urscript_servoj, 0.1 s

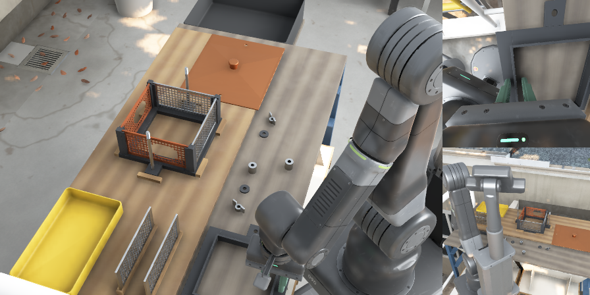R joints 2 17 131 0 31 -39, 285 -72 867, 0 0 -100, 61 -79 0, 24. Torso joints 418. Camera 689 357 1894, -37 -57 -73, -83 55 -1
servoj([0.0296, 0.3031, 2.2907, -0.0040, 0.5433, -0.6814])
rq_move(200)
set_torso([0.418])

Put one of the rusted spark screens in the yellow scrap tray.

servoj([0.0299, 0.2670, 2.2801, -0.0041, 0.5895, -0.6823])
